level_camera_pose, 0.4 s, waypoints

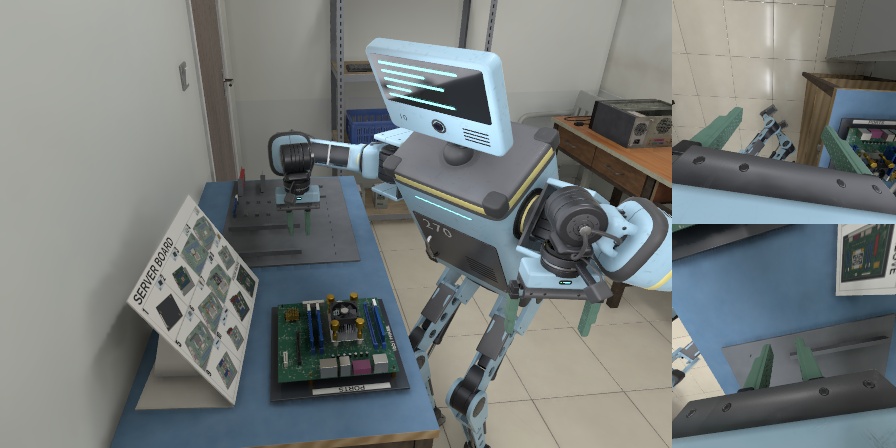R -103 618 1094, 0 100 0, -99 0 -11, 32. L 347 526 603, 1 100 0, -100 1 8, 110. Base. Camera 751, 0 48 88, 100 1 0
R474654524500600500401500489032 L587632401501600500400501508110 B500500500

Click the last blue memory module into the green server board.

R452656555500600501401500489032
